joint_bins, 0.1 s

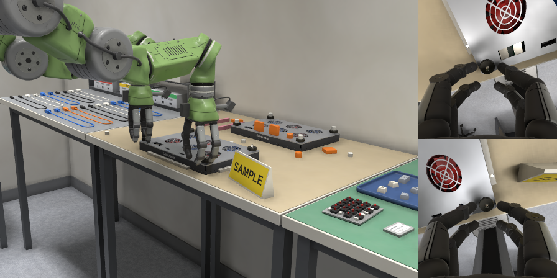R joints -10 -30 78 46 40 -116 155, 442 -129 47, -2 1 -100, -27 -96 -1, 32, tips 18 -24 147, 18 24 147, -18 23 147, -18 -23 147. L joints -9 -22 60 62 135 126 -149, 447 142 44, -2 1 -100, -40 -92 0, 32, tips 19 24 147, 18 -24 147, -18 -20 146, -18 20 146. Torso joints 759. Base. Camera -273 -943 382, 65 71 -26, 74 -67 1

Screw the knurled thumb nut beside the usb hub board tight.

128 130 127 129 130 123 107 63 128 128 128 128 128 128 128 128 128 128 128 128 128 129 125 131 127 131 150 64 128 128 128 128 128 128 128 127 129 128 129 128 128 128 128 128
